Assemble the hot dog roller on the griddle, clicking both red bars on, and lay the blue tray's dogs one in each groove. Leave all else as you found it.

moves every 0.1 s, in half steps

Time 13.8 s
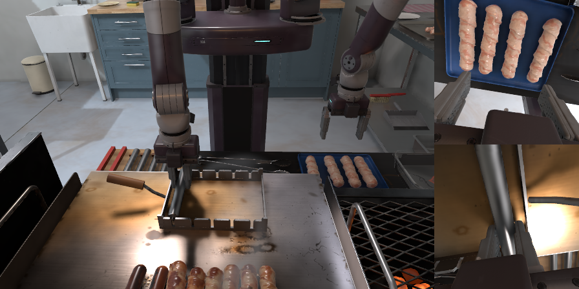C533 R473623396500600501400500509023e471502424 L588623444500600500400500508094e594497434

R498524502
R498512502
hold
hold
R500498502500500500510
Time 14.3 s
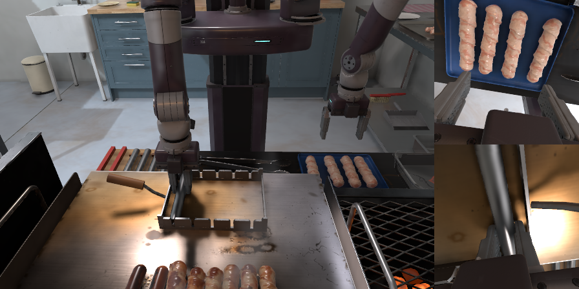C533 R472626396500600500400500509023e471505423 L588623444500600500400500508094e594497434

R500498502500500500507
hold
hold
R498488502
R498470502
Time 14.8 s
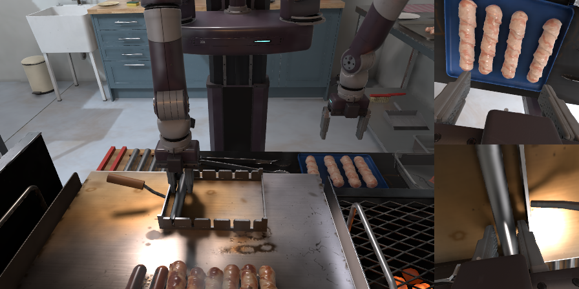C533 R472624396500600500400500509030e471504424 L588623444500600500400500508094e594497434

R496450510
R490434526
R481438550
R471456578
R465476593
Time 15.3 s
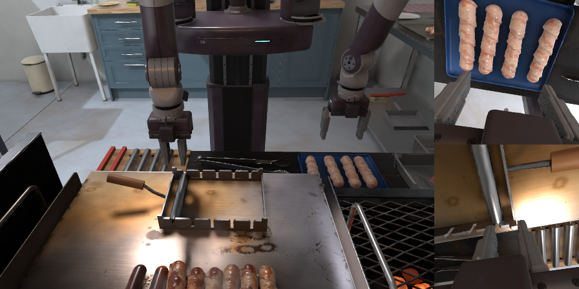C533 R468611408500600500400500509030e469489430 L588623444500600500400500508094e594497434

R462490599
R462498601
R464502601
R466508599
R468518600
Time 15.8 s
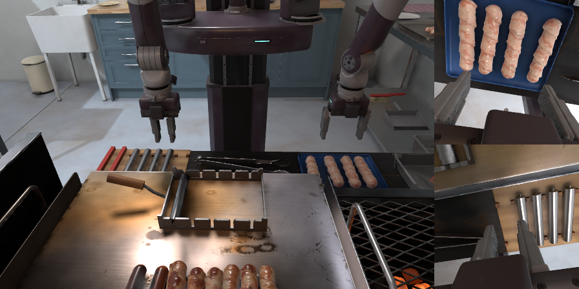C533 R459612434500600500400500509030e460485436 L588623444500600500400500508094e594497434

R470532596
R475546590
R481560580
R487572572
R493578560500500500500
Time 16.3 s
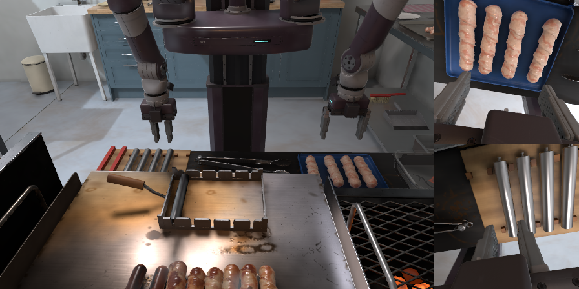C533 R454628455500600500400500509030e448501436 L588623444500600500400500508094e594497434

R499578548
R501566534
R502546522
R500526512
hold
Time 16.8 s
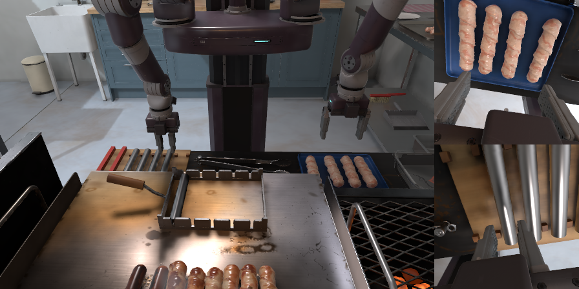C533 R454641462500600500400500509030e444520437 L588623444500600500400500508094e594497434

hold
hold
R500510500
R498524498
R498532498
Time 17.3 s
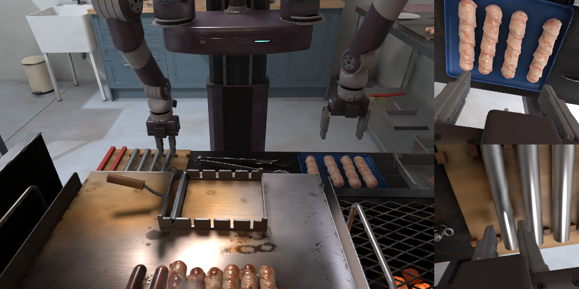C533 R453645461500600500400500509030e444522437 L588623444500600500400500508094e594497434

R498534498
R500528500
R500520502
hold
hold
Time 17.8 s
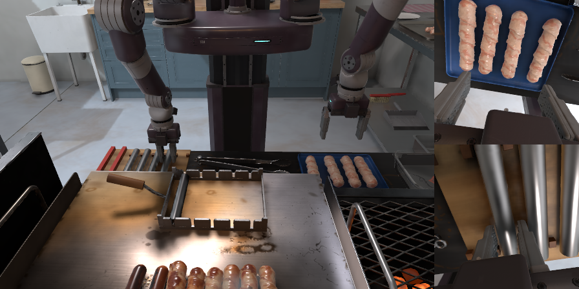C533 R453650461500600500400500509030e445529437 L588623444500600500400500508094e594497434

hold
R500500502500500500470
hold
hold
hold
R500488502
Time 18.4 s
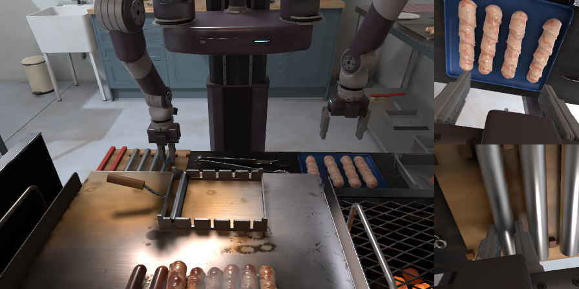C533 R453650461500600500400500509023e445529437 L588623444500600500400500508094e594497434

R500472502
R498448500
R500426502
R502412498
R504404494
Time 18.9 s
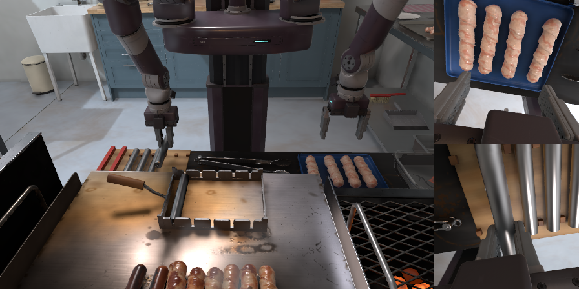C533 R454633460500600500400500509023e445513437 L588623444500600500400500508094e594497434

R506402484
R512404470
R521414454
R529428438
R535448423
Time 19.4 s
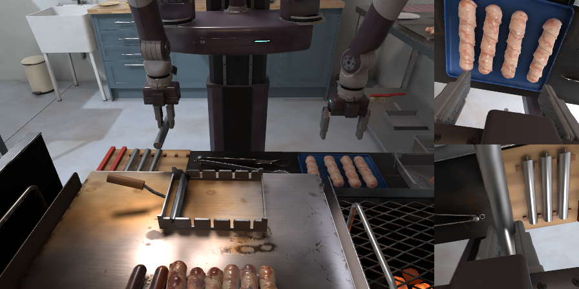C533 R459610449500600501400500509023e456486440 L588623444500600500400500508094e593497434

R539468413
R539484407
R541496405
R541504405
R541506405
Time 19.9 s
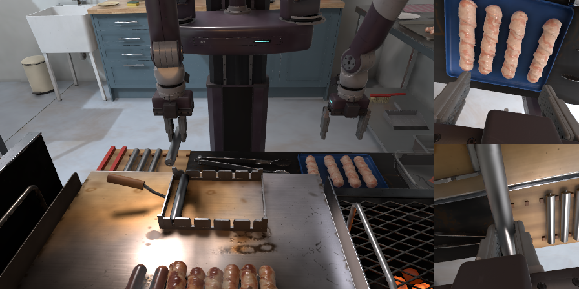C533 R470608424500600501400500509023e469482436 L588623444500600500400500508094e593497434

R541508407
R543510407
R541514411
R537516417
R531514432
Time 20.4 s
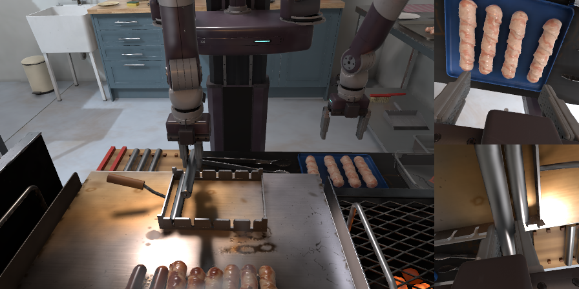C533 R481612401500600501400500509023e476491429 L588623444500600500400500508094e594497434

R521508452
R510504474
R504502492
hold
hold
hold
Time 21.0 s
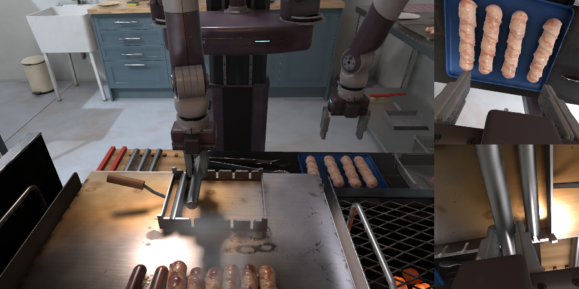C533 R483613396500600501400500509023e478494427 L588623444500600500400500508094e594497434

R498508498
R498520494
R498526496
R498526500
R498528504
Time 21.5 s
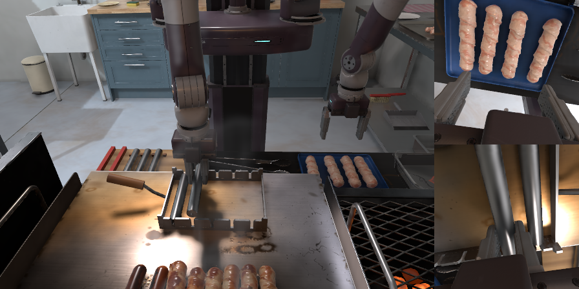C533 R483618394500600501400500509023e478499426 L588623444500600500400500508094e594497434

R500532504
R500530502
R498526502
R498514502
R498504502
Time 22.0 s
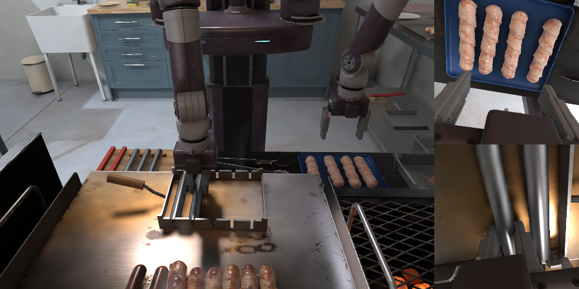C533 R483626395500600500400500509023e478506424 L588623444500600500400500508094e594497434

hold
hold
R498500502500500500510
R500500502500500500507
hold
R498498502
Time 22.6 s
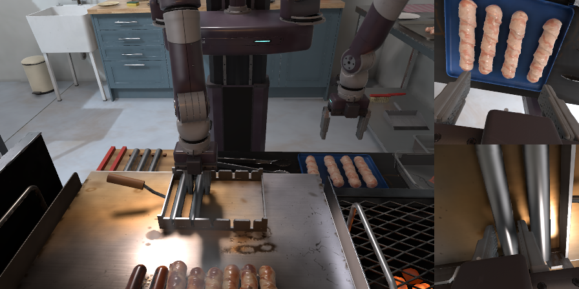C533 R483626395500600501400500509030e479506424 L588623444500600500400500508094e594497434

R498488502
R498470502
R494448510
R484434524
R469438544
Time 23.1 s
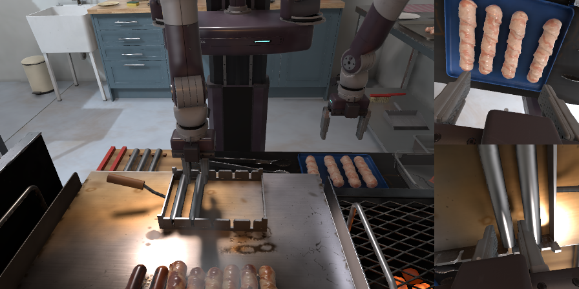C533 R482617397500600500400500509030e477497427 L588623444500600500400500508094e594497434

R451456565
R441476581
R437490587
R437496587
R439498589
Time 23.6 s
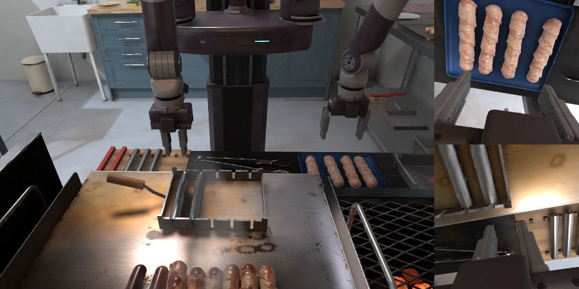C533 R467610416500600500400500508030e467486433 L588623444500600500400500508094e594497434

R439500589
R439502589
R441510589
R445518589500500500500
R451532585
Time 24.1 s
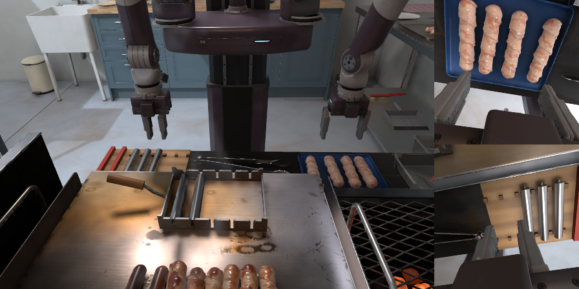C533 R452612439501600500400501508030e451486439 L588623444500600500400500508094e594497434

R457546583
R467562577
R475574568
R485580558e438606487
R493582548e450606485 Le500500496
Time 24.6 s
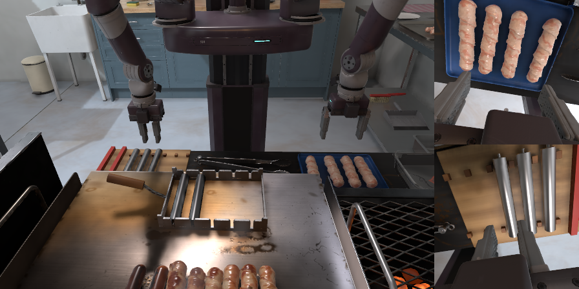C533 R444629457501600500400501509030e433506440 L588623444500600500400500508094e594497434

R499570536
R502548524
R502526514
hold
hold
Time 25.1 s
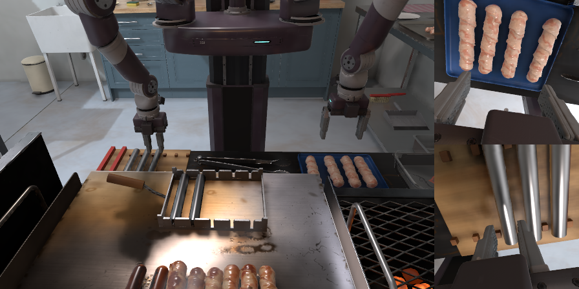C533 R444641463500600500400500509030e429520440 L588623444500600500400500508094e594497434

hold
R498510498
R498524498
R498532498
R498534500
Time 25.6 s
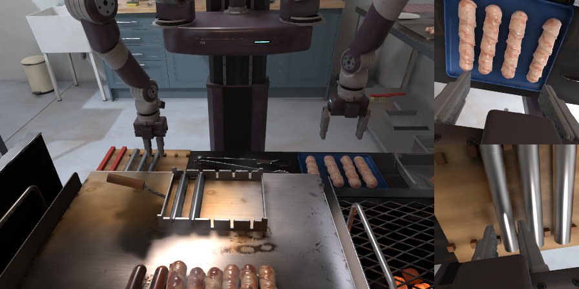C533 R443646462500600500400500509030e429524440 L588623444500600500400500508094e594497434

R500528500
R500520502
R500510502
hold
hold
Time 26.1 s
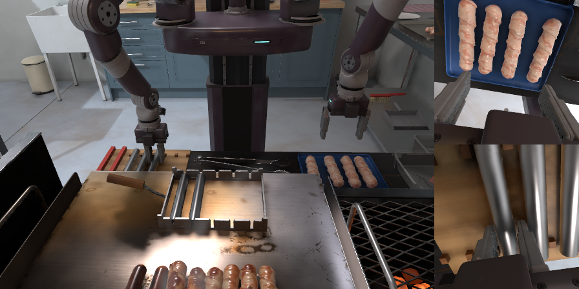C533 R443651462500600500400500509030e429529440 L588623444500600500400500508094e594497434

R500498502500500500470
hold
hold
hold
R500496502
R500480502
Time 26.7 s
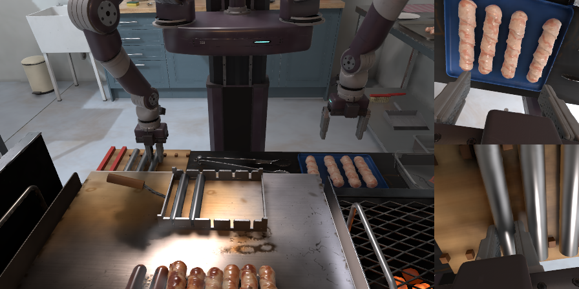C533 R443650462500600500400500509023e429529440 L588623444500600500400500508094e594497434

R500460502
R500436500
R502418500
R504406496
R508400488
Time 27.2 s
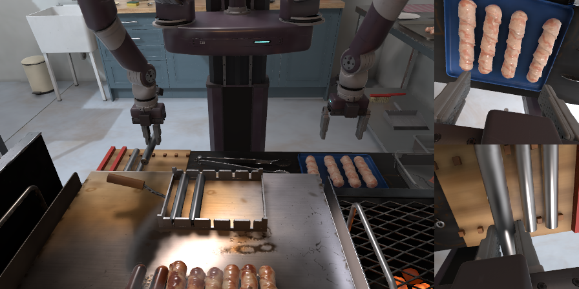C533 R444630461500600500400500509023e430511440 L587623444500600500400500508094e594497434

R518402476
R529410464
R539424451
R547438437
R555458427
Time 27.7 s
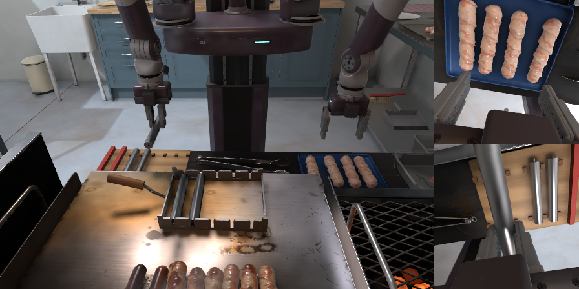C533 R453609448499600501400499509023e449485439 L588623444500600500400500508094e594497434

R559474421
R559488419
R561496417
R561500417
R561502417
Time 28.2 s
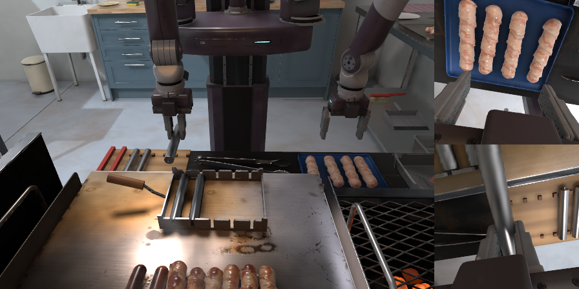C533 R470607426500600501400500509023e468481435 L588623444500600500400500508094e594497434

R561506417
R563508415
R563510415
R561512417
R557514423
